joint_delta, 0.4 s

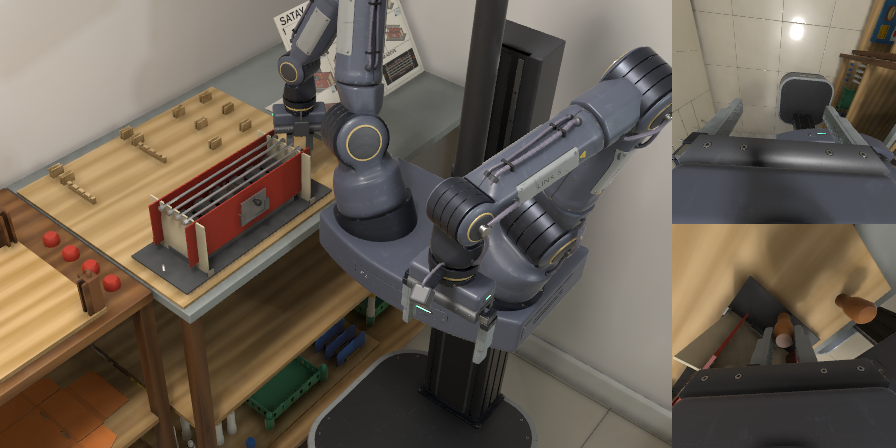R joints 32 -18 -70 141 -27 28 50, -7 -402 81, 1 0 -100, -73 68 0, 27. L joints -11 6 -1 103 -20 75 17, 385 222 276, 0 0 -100, 0 -100 0, 110. Torso joints 529. Base. Camera 1134 625 1178, -59 -48 -64, -64 77 2

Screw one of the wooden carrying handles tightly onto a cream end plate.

R636577594498688474848473 L500500500500500501500500
